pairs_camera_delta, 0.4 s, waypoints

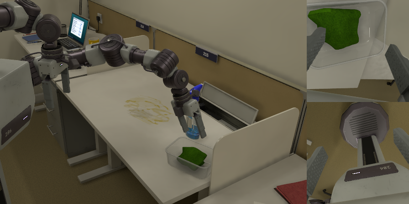R -310 -18 1075, -1 89 46, -22 45 -86, 104. L 157 115 1265, 34 87 35, 54 13 -83, 94. Camera 842, 1 -89 -46

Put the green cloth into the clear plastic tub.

R: position x=+0 y=+0 z=+0 rotation rx=+0.0 ry=+0.0 rz=-0.1 | L: position x=+1 y=-33 z=-18 rotation rx=+0.2 ry=+0.0 rz=+0.1 grip=+9
